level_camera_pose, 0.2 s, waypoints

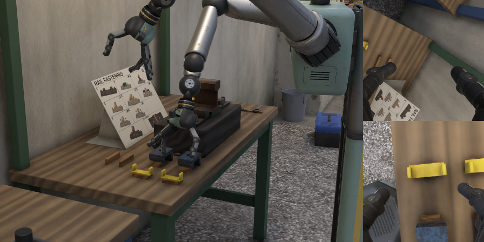R -9 651 1739, -17 89 -42, -90 3 44, 89, tips 0 -54 145, 23 101 131, 0 53 147, -23 103 129. L -184 312 1625, -56 82 8, -83 -56 -6, 72, tips 0 46 145, 23 -102 130, 0 -44 147, -23 -102 129. Base. Camera 752, 0 30 95, 100 0 0
R498663685483589458410503544089t500500500i500500500m500500500r500500500 L454578656444582508417444494072t500500500i500500500m500500500r500500500 B500500500

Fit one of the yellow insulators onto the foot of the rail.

R497664684482588457409501540090t500499500i500502499 Lt500499500i500498499
